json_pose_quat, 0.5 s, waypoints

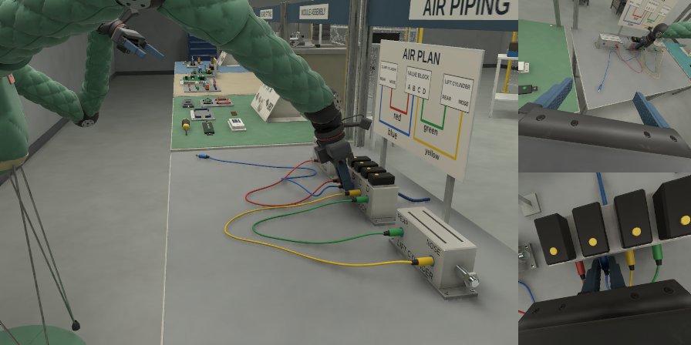R 813 -643 53, 32 -12 -94, -36 -93 0, 16. L 577 61 319, 53 -66 -53, -72 -69 13, 110. Camera 102 -1423 434, 48 81 -32, 86 -51 0
{"right": {"position": [0.813, -0.643, 0.053], "rotation": [0.031, 0.968, -0.181, 0.172], "gripper": 0.016}, "left": {"position": [0.577, 0.061, 0.319], "rotation": [0.242, 0.817, -0.314, 0.418], "gripper": 0.110}}

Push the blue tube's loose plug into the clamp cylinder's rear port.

{"right": {"position": [0.811, -0.642, 0.063], "rotation": [0.031, 0.968, -0.181, 0.170], "gripper": 0.028}, "left": {"position": [0.577, 0.060, 0.319]}}
